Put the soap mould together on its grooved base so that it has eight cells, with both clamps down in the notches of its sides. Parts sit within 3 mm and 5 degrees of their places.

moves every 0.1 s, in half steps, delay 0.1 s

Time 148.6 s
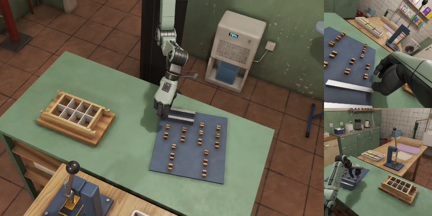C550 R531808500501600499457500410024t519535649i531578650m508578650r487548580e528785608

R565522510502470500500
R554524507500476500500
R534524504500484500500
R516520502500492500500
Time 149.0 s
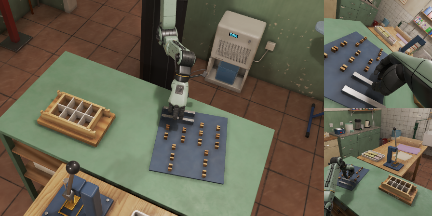C550 R546812502500600500479500402024t519535649i531578650m508578650r487548580e529786611

R506514501
R502508500500498498500
hold
hold
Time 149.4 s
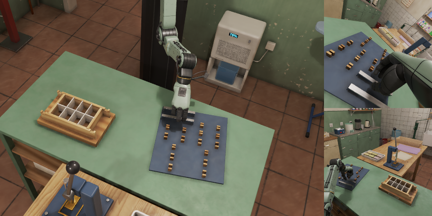C550 R548816502500600500483500401024t519535649i531578650m508578650r487548580e529786612

hold
R498510500
R496522501
R496526501
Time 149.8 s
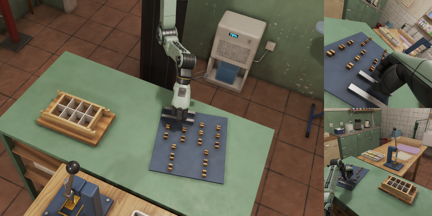C550 R548816502500600500484500401024t519535649i531578650m508578650r487548580e529786612

R498522500
R500514500
R502508500
R502502500498500500500
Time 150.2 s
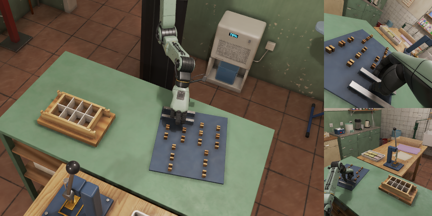C550 R547821502500600501483501401024t519535649i531578650m508578650r487548580e529786614

R500500500
hold
Rt500502500i500498500m500497500
Rt500506500i500495500m500494500
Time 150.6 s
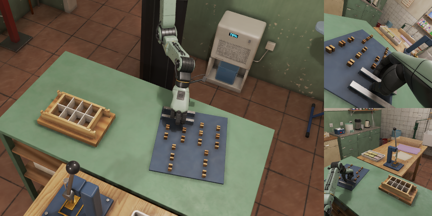C550 R547821502500600500483500401024t519535649i531578650m508578650r487548580e529786614

hold
Rt500505500i500495500m500494500
Rt500504500i500495500m500495500
Rt500499500i500497500m500499500
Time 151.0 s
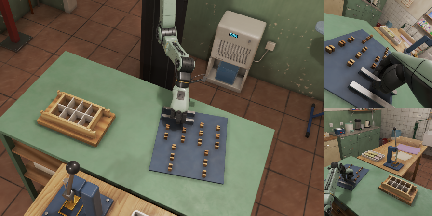C550 R547821502500600500483500401012t519540649i531572650m508571651r487548580e529786614

Rt500504498i499499499m500498498r500500499
Rt501508497i499498498m499497497r500500497
Rt501511497m499495498r500500496
R500498500i500497499
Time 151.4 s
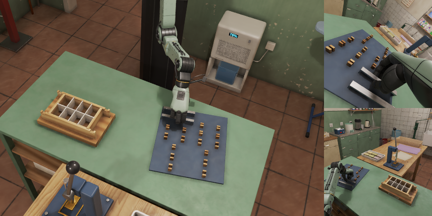C550 R547822502500600500483500401010t520541648i530571649m508571649r487548578e529786614

R500494500r500500496
R500484500t500508498i499496499
R500474500m500495498r500500497
R500466500r500501497
